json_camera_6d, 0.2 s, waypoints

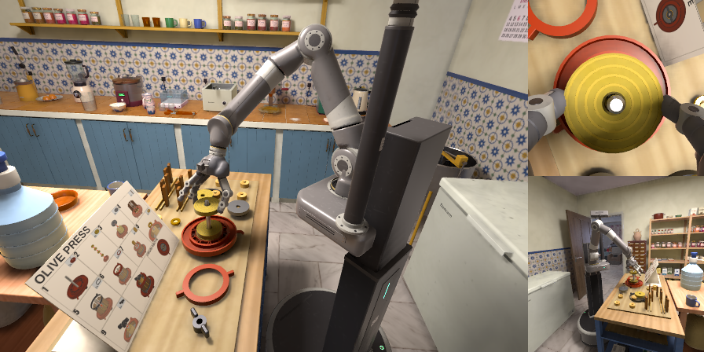R -204 96 972, -22 97 13, -90 -25 35, 85, tips 0 -57 176, 30 95 176, 0 51 178, -30 95 176. Base. Camera 758, 3 -87 -49
{"arm": {"position": [-0.204, 0.096, 0.972], "rotation": [-0.373, 0.043, -0.927, -0.902, -0.252, 0.351], "gripper": 0.085, "thumb": [0.000, -0.057, 0.176], "index": [0.030, 0.095, 0.176], "middle": [0.000, 0.051, 0.178], "ring": [-0.030, 0.095, 0.176]}, "base": [0.000, 0.000, 0.000]}

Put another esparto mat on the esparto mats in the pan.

{"arm": {"position": [-0.207, 0.157, 1.006], "rotation": [-0.378, 0.029, -0.925, -0.901, -0.242, 0.361], "gripper": 0.071, "thumb": [0.000, -0.046, 0.176], "index": [0.030, 0.095, 0.176], "middle": [0.000, 0.034, 0.176], "ring": [-0.030, 0.096, 0.176]}, "base": [0.001, 0.000, -0.001]}
